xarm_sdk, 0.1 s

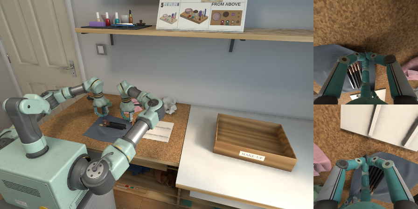R 572 -99 37, 12 0 -99, -96 26 -12, 0, tips 0 -8 144, 5 5 143, -4 1 141. L 575 94 39, 11 0 -99, 92 37 10, 0, tips 0 10 145, 5 -4 143, -5 -4 143. Base. Camera -306 -514 666, 85 22 -47, 26 -97 1
right.set_servo_cartesian([572.2, -98.8, 37.4, -173.4, 1.7, -104.9])
right.set_gripper_position(0)
right.move_thumb(0.0, -8.3, 144.0)
right.move_index(5.3, 4.6, 142.5)
right.move_middle(-4.0, 0.6, 140.8)
left.set_servo_cartesian([575.1, 94.2, 39.2, 174.2, 2.3, 111.8])
left.set_gripper_position(0)
left.move_thumb(0.0, 10.3, 144.8)
left.move_index(5.4, -4.5, 143.4)
left.move_middle(-5.0, -3.5, 142.6)
base.move(0.0, 0.0, 0.0)

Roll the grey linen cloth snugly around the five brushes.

right.set_servo_cartesian([567.0, -98.9, 42.2, -171.2, 2.3, -104.8])
right.set_gripper_position(105)
right.move_thumb(0.0, 11.2, 130.9)
right.move_index(-17.3, -9.6, 123.3)
right.move_middle(16.3, -9.1, 125.1)
left.set_servo_cartesian([570.4, 95.3, 43.8, 171.8, 2.8, 109.7])
left.move_thumb(0.0, -1.8, 138.7)
left.move_index(-5.9, 3.1, 135.6)
left.move_middle(5.9, 3.3, 134.9)
base.move(0.0, 0.2, 0.0)
